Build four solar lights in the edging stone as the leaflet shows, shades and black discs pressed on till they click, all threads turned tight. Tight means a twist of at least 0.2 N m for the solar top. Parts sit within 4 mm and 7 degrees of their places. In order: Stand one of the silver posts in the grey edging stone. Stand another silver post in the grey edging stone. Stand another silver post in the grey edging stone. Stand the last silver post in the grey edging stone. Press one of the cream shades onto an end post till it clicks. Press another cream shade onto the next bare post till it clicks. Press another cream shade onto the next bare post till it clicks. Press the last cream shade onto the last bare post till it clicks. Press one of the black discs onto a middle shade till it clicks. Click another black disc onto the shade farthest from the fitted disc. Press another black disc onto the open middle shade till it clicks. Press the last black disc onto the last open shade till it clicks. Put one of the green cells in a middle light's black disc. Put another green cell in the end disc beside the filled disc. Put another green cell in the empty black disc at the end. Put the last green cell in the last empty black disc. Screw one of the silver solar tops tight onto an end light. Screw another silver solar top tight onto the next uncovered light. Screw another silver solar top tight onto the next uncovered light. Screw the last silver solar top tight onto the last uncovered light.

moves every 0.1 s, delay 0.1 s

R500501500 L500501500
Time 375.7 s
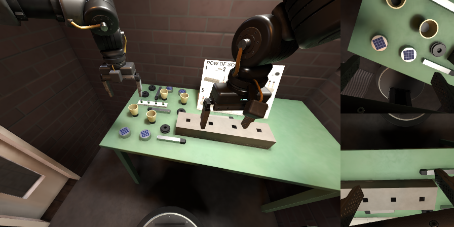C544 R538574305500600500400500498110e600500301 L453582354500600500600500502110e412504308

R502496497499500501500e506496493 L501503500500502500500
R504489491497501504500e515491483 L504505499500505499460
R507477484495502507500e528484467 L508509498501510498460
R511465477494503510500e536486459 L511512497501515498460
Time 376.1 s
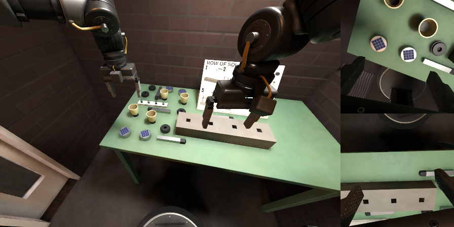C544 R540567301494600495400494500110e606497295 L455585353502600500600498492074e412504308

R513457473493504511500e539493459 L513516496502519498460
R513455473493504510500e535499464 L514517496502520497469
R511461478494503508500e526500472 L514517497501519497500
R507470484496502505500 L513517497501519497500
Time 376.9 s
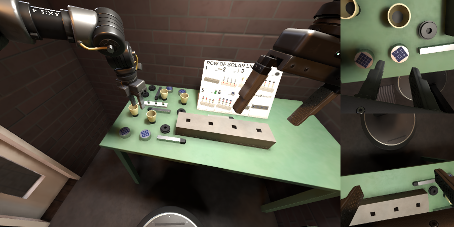C544 R545547290479597487402479507110e622495277 L467597350510600502581493441039e412511312

L515517495502519498500
R500501500 L516516494502519498500
L516517493502520497500e506505504
L516517493502520497500
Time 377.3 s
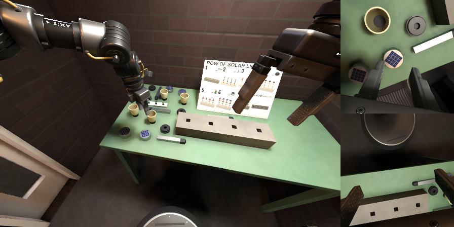C544 R545547290479597487402479507110e622495278 L473604348513599501562493422039e414514315

L516517493502520497500
L516516493502519497500
L517517492502519497500
L517517491502520497500
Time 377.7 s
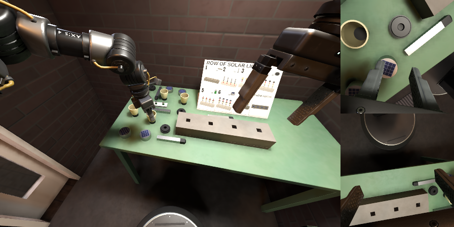C544 R545547290479597487402479507110e622495277 L480610345517598500538493408039e416517317

L518517491503520497500
L517517491503519497500
L517517491503519497500
L517517490502519497500e510507505
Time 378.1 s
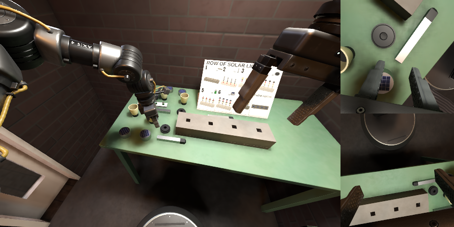C544 R545547290479597487402479507110e622495278 L487616341521598498512496401039e420521319

L517518490502519496500e510508505
L516518490503519496500
L513517491503516497500
L509514494502512498500
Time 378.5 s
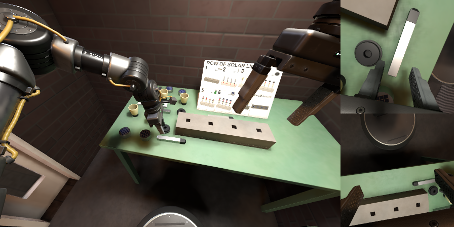C544 R545547290479597487402479507110e622495278 L492623338524597496490499401039e423525321

L505510498501507498500
hold
hold
L500500500500500500500
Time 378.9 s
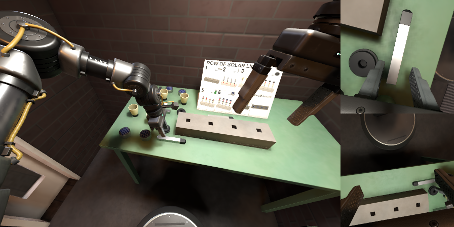C544 R545547290479597487402479507110e622495278 L493625337526597496483500401039e424527322

hold
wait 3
R499502500 L500502500
hold
hold
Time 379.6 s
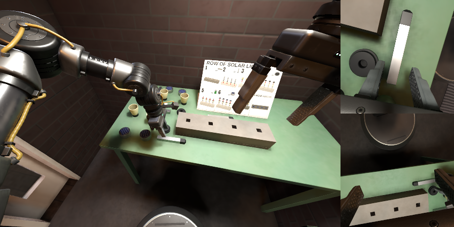C544 R545548290479597487402479507110e622495278 L493625337526597496483500401039e424527322

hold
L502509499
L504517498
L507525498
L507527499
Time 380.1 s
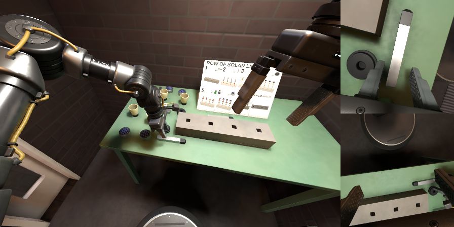C544 R545547290479597487402479507110e622495278 L495629337526597496483500401039e426531324

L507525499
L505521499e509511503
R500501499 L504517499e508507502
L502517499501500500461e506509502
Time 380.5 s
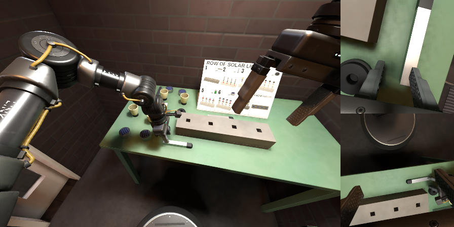C544 R545547290479597487402479507110e622495278 L497636338526597495483500401039e429535326

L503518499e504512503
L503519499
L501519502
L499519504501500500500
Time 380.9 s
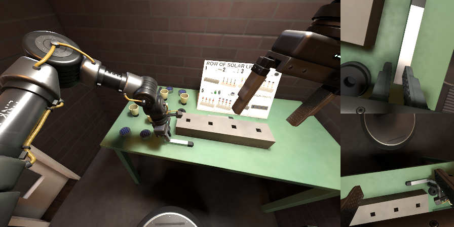C544 R545548290478597487402479507110e622496279 L498636337526596495483499401004e430536327

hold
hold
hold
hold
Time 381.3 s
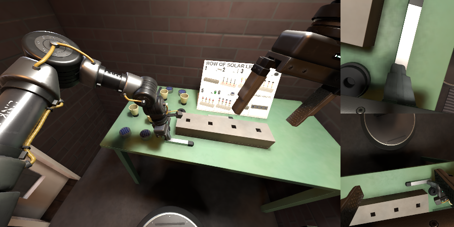C544 R545548290479597487402479507110e622496279 L498636337526596495483500401000e430536326

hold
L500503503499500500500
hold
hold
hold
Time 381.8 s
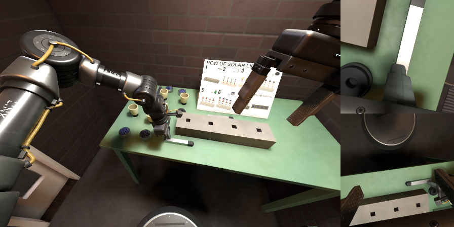C544 R545547290479597487402479507110e622495278 L498636336526596494483499401000e429535325

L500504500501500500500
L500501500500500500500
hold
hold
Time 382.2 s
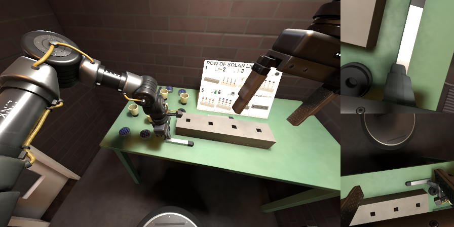C544 R545547290479597487402479507110e622495278 L498636336526596494483499401000e429535325

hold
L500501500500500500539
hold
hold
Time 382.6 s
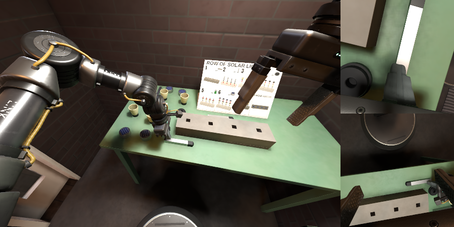C544 R545547290479597487402479507110e622495278 L498636337526596494483499401013e429535325

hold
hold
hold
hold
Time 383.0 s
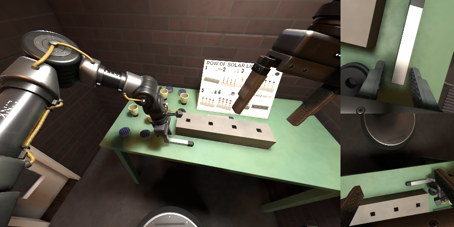C544 R545547290479597487402479507110e622495278 L498636337526596494483499401039e429535325

hold
L498504500501500500500
L495505500
L493495501501500501500
L492482501
L495479498502500501500
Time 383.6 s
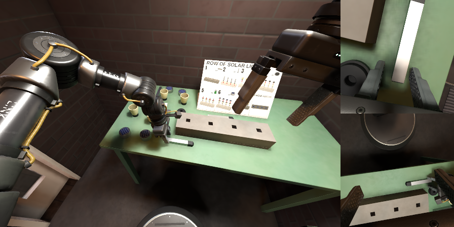C544 R545547290479597487402479507110e622495278 L496634337525597496483500401039e428533324

L496486494
L499494494501501500500
hold
hold
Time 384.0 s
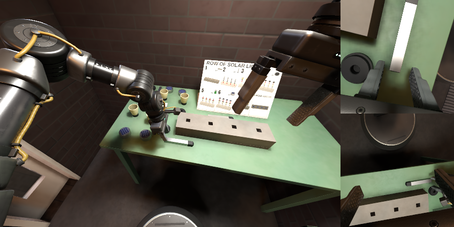C544 R545547290479597487402479507110e622495278 L495630335525597497482502402039e426530323

hold
hold
L505507500499500500500
L509514500
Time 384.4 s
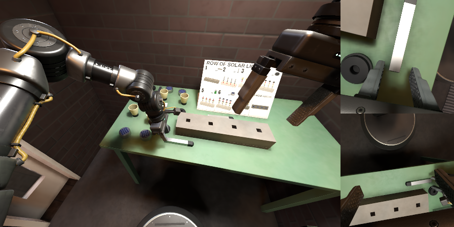C544 R545547290479597487402479507110e622495278 L496630335525597497482501402039e426531324

L511521499498501500500
L509523499
L506520499e509512503
L504516499501500500461
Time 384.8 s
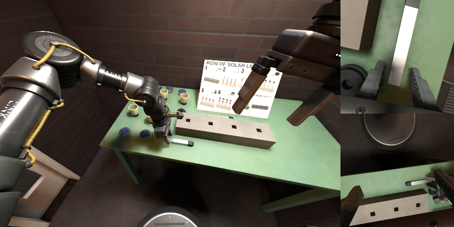C544 R545547290479597487402479507110e622495278 L499639335525597495481499402039e431537325

L502509499
L501505499
hold
hold
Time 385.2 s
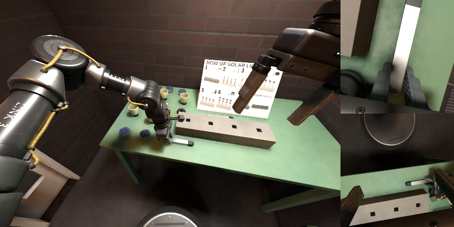C544 R545547290479597487402479507110e622495278 L500640335525597495481500402019e432538326

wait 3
L500494500501501499500
L501487501502504498500
L502483501506508495500
L503485501509512493500
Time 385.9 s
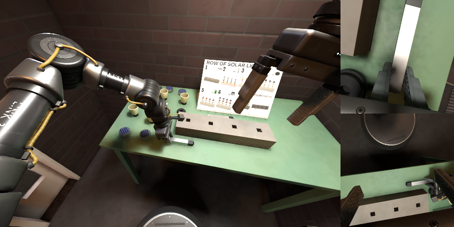C544 R545547290479597487402479507110e622495278 L500637335526596496478502402019e430535325

L503486501511515492500
L504487502511516492500
L505486502512516492500e485491496
L505486502512516492500e486491496
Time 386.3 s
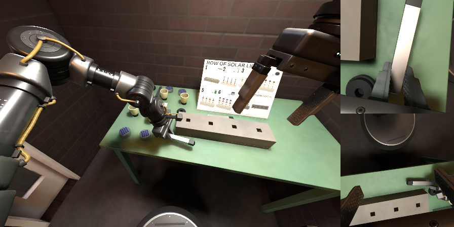C544 R545547290479597487402479507110e622495278 L502631335537593504460520410019e424532324

L506486501512516493500
L506487501512516493500
L507486501512516493500
L507486502513515494500
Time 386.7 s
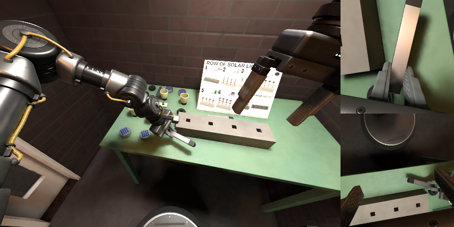C544 R545548290479597487402479507110e622495278 L504625336548587511443540428019e418530322

L508486502513516494500
L510486501513516494500
L510486501513516494500
L510486501514515495500
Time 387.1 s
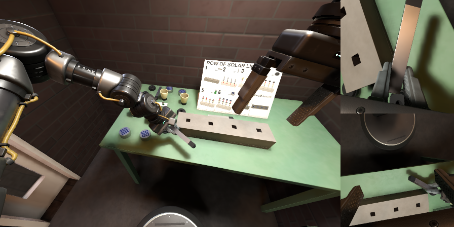C544 R545547290479597487402479507110e622495278 L507619337557581514434555448019e414530322

L511487502514515495500e496497498
L512487502513515495500
L512487501513516495500
L512487501514515495500
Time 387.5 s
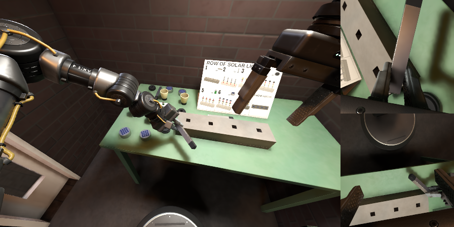C544 R545547290479597487402479507110e622495278 L512613337566574515430568478019e413529321

L513488501514515496500
L514488501514515496500
L515487501514515496500
L515488502515515496500
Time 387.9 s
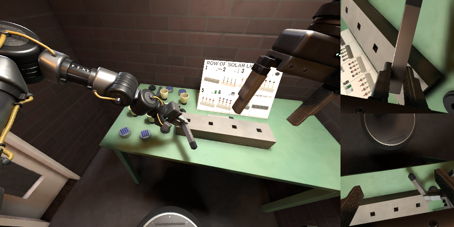C544 R545547290479597487402479507110e622495278 L517608338572568515431573503019e413530321

L516488502515515496500e505499501
L517488502515515496500e507499501
L518488502515514496500e507499501
L518489501515514496500
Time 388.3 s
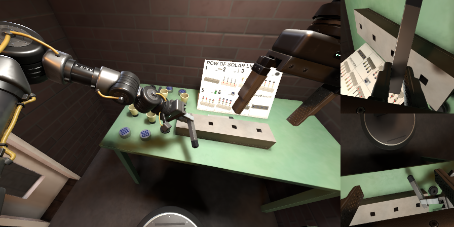C544 R545547290479597487402479507110e622495278 L525602339579560512440572535019e415530322

L519489501515514496500
L519489502514514496500
L520490502515514495500
L521490502515514495500
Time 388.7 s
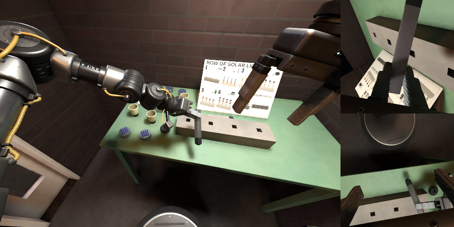C544 R545547290479597487402479507110e622495278 L532597339584553508453565560019e419531323

L523490502515514495500
L524490502515514495500
L525491502516514495500e521501503
L526491503516514495500
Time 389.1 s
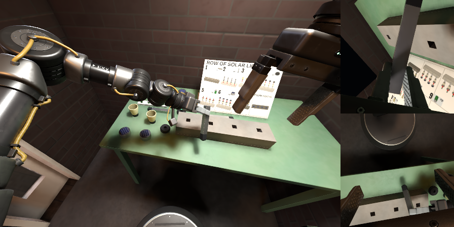C544 R545547290479597487402479507110e622495278 L541594340588547502469555578019e425533324

L528491503516514495500
L529492503515513494500
L531493503515512493500
L533493504515512493500
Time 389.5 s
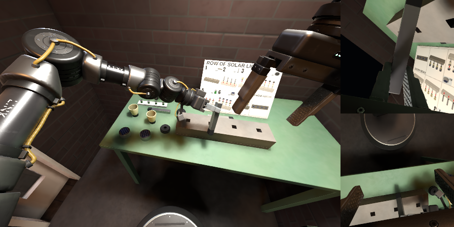C544 R545547290479597487402479507110e622495278 L552591341591541495488537592019e435536325

L536494504515512492500
L540495504515512491500
L544499505515511491500
L544502506515510491500
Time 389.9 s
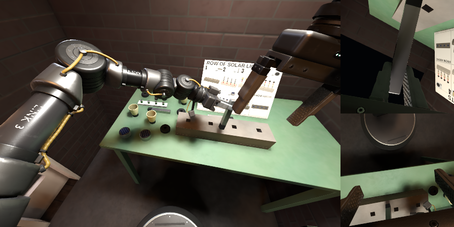C544 R545547290479597487402479507110e622495278 L567588343594533487508518598019e450544325

L537508505513508492500
L526512504509505493500
L513510502
hold
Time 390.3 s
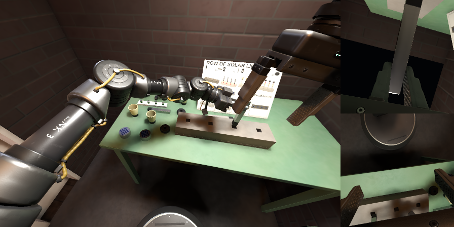C544 R545547290479597487402479507110e621495278 L580591345595526481519501598019e462554323

hold
hold
hold
L500502500
